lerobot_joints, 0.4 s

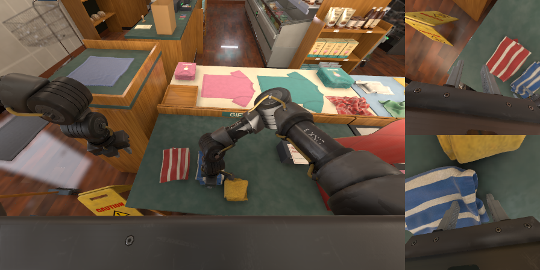R joints 78 -1 -122 108 -63 -22 114, 335 -40 815, 0 0 -100, -99 10 0, 56. L joints 111 48 -121 143 -73 -11 21, 380 318 1021, 14 5 -99, 34 -94 0, 36. Torso joints 817. Base. Head 0 54. Camera 123 0 1503, 58 0 -81, 0 -100 0
{"right_j1.pos": 77.7, "right_j2.pos": -1.4, "right_j3.pos": -122.3, "right_j4.pos": 108.4, "right_j5.pos": -62.8, "right_j6.pos": -21.6, "right_j7.pos": 113.9, "right_grip.pos": 51, "left_j1.pos": 111.2, "left_j2.pos": 47.6, "left_j3.pos": -121.1, "left_j4.pos": 142.7, "left_j5.pos": -72.6, "left_j6.pos": -10.8, "left_j7.pos": 20.7, "left_grip.pos": 33, "t1.pos": 816.9, "forward.pos": 0.0, "left.pos": 0.0, "turn_left.pos": 0.0, "pan.pos": 0.0, "tilt.pos": 54.4}

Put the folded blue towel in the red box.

{"right_j1.pos": 77.7, "right_j2.pos": -1.3, "right_j3.pos": -122.4, "right_j4.pos": 108.0, "right_j5.pos": -62.7, "right_j6.pos": -21.6, "right_j7.pos": 113.5, "right_grip.pos": 47, "left_j1.pos": 111.2, "left_j2.pos": 47.6, "left_j3.pos": -121.1, "left_j4.pos": 142.7, "left_j5.pos": -72.6, "left_j6.pos": -10.7, "left_j7.pos": 20.7, "left_grip.pos": 33, "t1.pos": 816.6, "forward.pos": 0.0, "left.pos": 0.0, "turn_left.pos": 0.0, "pan.pos": -0.1, "tilt.pos": 54.4}
